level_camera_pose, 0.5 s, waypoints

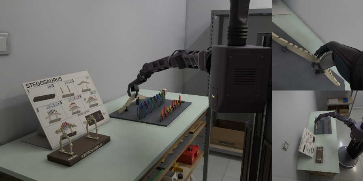R -17 393 1579, 0 100 0, -90 0 44, 19, tips 13 23 104, 20 55 106, 5 55 106, -8 34 55, -18 33 50. Base. Camera 474, 0 22 98, 100 0 0
R496598645500600500410500544019t500500500i500500500m500500500r500500500l500500500 B500500500

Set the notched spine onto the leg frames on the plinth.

R496598645500600500410500544003t500508500i500489500m500490500
